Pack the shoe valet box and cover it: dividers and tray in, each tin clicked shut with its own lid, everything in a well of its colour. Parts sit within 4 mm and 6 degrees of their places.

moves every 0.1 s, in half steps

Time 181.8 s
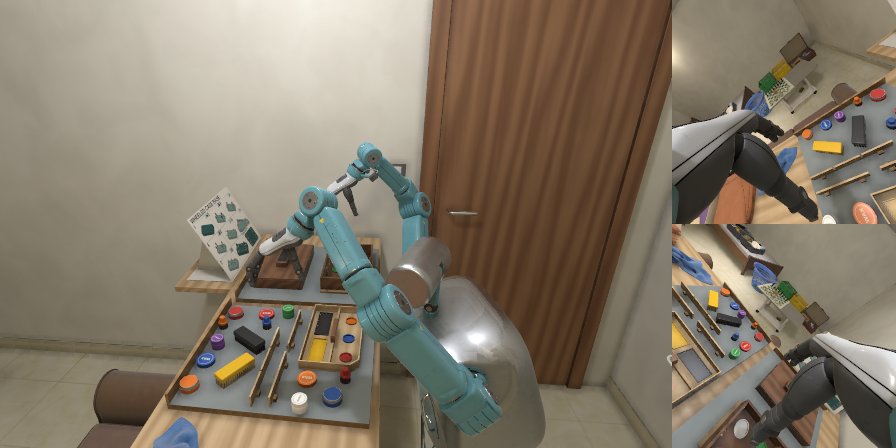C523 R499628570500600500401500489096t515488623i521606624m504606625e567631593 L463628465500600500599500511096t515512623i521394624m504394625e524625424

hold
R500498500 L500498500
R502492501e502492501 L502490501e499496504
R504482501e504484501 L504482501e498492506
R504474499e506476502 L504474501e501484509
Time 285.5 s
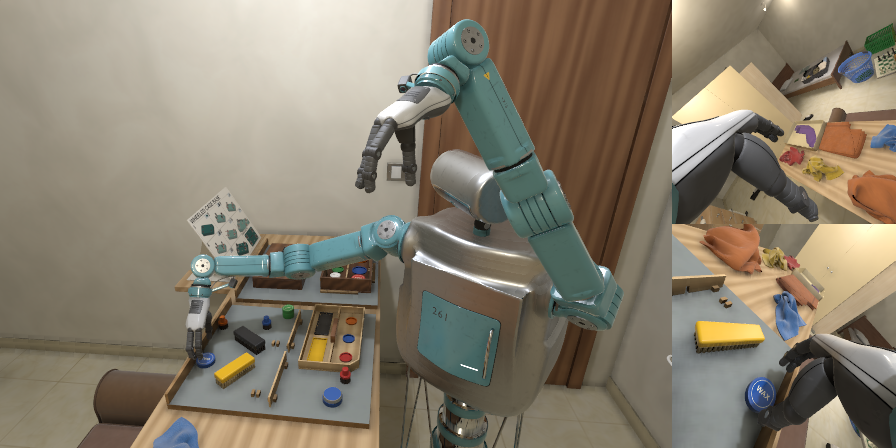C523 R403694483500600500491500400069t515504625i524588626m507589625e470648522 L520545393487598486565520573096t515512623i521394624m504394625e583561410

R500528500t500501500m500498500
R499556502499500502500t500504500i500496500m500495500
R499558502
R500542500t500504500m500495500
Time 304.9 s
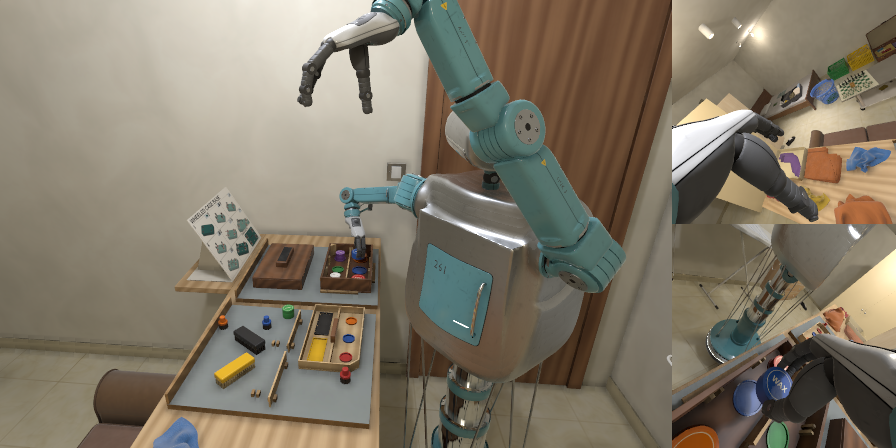C523 R519685612499600500517500401047t515515624i524577626m506576625e563619594 L501520415484598490582519554096t515512623i521394624m504394625e572535426

R510500508
R500500500501500498500
R500500500
R500504500501500498500
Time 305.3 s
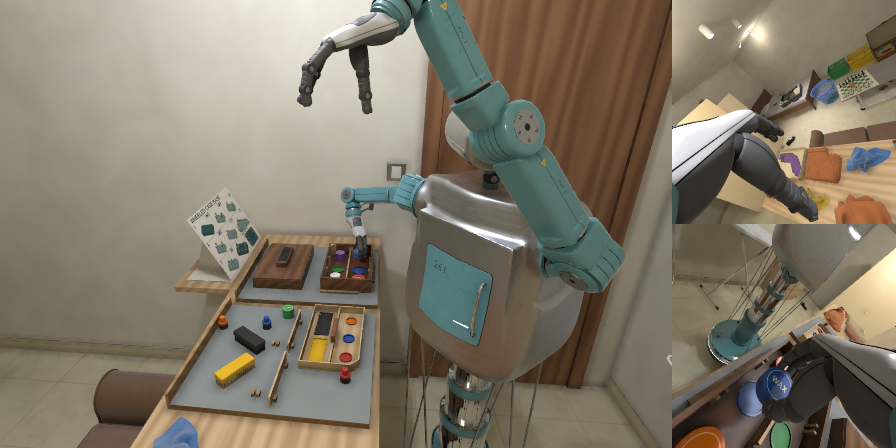C523 R519685613500600500517500401047t515515624i524577626m506576625e563619594 L501520415484598490582519554096t515512623i521394624m504394625e572535426

R500534500502500488500
R499562497503500480500
R496564499503500480500t500519497m500491498
R496550499503500484500
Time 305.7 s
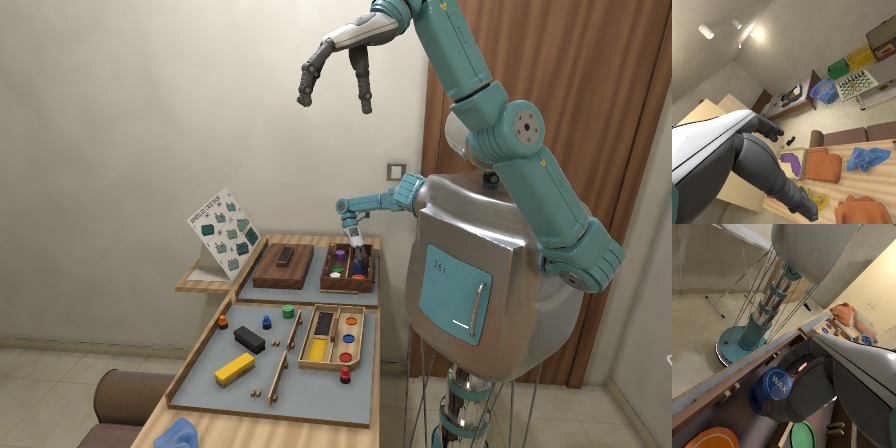C523 R520695613511599502517500401047t515515624i524577626m506576625e556623593 L501520415484598490582519554096t515512623i521394624m504394625e572535426

R498532499
R498516499
R494508500500500500500
R488506498
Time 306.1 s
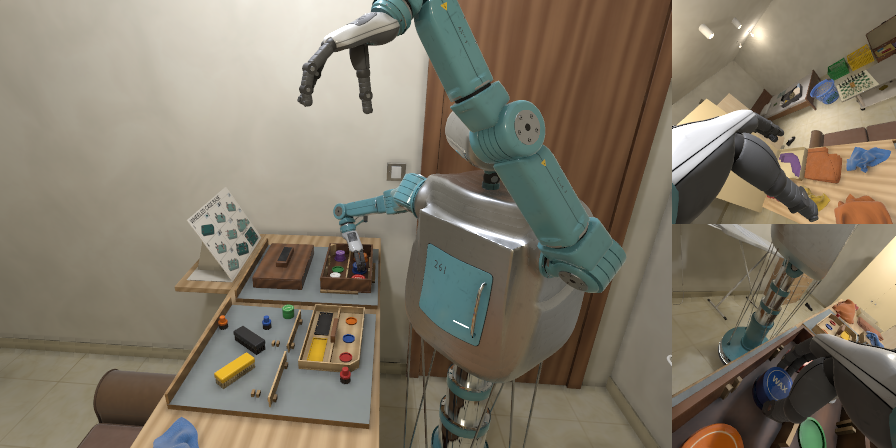C523 R519700612515599502517500401047t514515624i524577626m506576625e551625592 L501520415483598490582520554096t515512623i521394624m504394625e572535426

R492506499499500508500
R502506501499500516500
R508506503498500518500
R508506503497500514500
